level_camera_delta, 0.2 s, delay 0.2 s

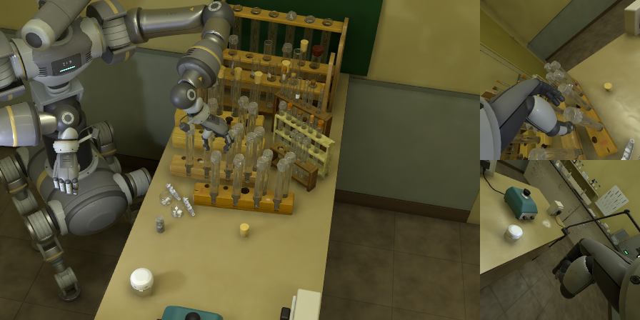R -409 1259 1146, -4 100 -8, 14 -7 -99, 0, tips 18 37 67, 15 39 104, 5 36 63, -9 34 55, -19 32 51. L -33 1262 1335, -3 100 -2, -100 -3 -2, 39, tips 12 -14 104, 20 -65 106, 5 -65 106, -8 -34 55, -18 -33 50. Camera 1501, 2 70 71, 100 -3 0

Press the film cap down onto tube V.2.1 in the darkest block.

R500500500t500500500i500501501m500500500r500500500l500500501 L500496499500500500501t504498501i500497500m500500500r500500500l500500500
